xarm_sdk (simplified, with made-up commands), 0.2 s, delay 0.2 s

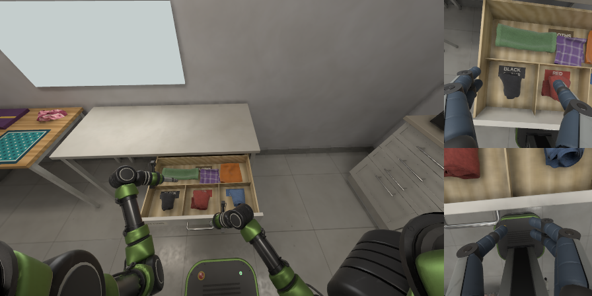R 328 -16 779, 14 -1 -99, -1 -100 0, 36, tips 0 -26 146, 12 26 147, -12 28 147. L 524 288 889, 42 0 -91, -1 -100 0, 120, tips 0 69 145, 12 -68 146, -12 -68 147. Base. Head -3 49. Camera 110 -3 1606, 66 -3 -75, -5 -100 0
right.set_servo_cartesian([328.5, -15.8, 779.2, 179.7, -8.3, -0.3])
right.set_gripper_position(242)
right.move_thumb(0.0, -26.0, 145.6)
right.move_index(11.5, 26.2, 146.6)
right.move_middle(-11.5, 27.8, 146.7)
left.set_servo_cartesian([523.6, 288.3, 889.4, 179.9, -24.8, -0.3])
left.set_gripper_position(810)
left.move_thumb(0.0, 69.2, 145.2)
left.move_index(11.5, -68.3, 146.4)
left.move_middle(-11.5, -67.9, 146.8)
base.move(0.0, 0.0, 0.0)
head.move(-2.8, 48.7)

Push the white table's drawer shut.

right.set_servo_cartesian([336.0, -15.6, 749.2, 179.8, -8.4, -0.2])
right.set_gripper_position(144)
right.move_thumb(0.0, -18.0, 145.6)
right.move_index(11.5, 18.4, 146.7)
right.move_middle(-11.5, 20.0, 146.7)
left.set_servo_cartesian([525.7, 298.8, 892.1, 179.8, -25.8, -0.3])
left.set_gripper_position(816)
left.move_thumb(0.0, 69.5, 145.2)
left.move_index(11.5, -68.3, 146.1)
left.move_middle(-11.5, -68.5, 147.2)
base.move(0.0, -0.1, 0.0)
head.move(-2.9, 48.8)
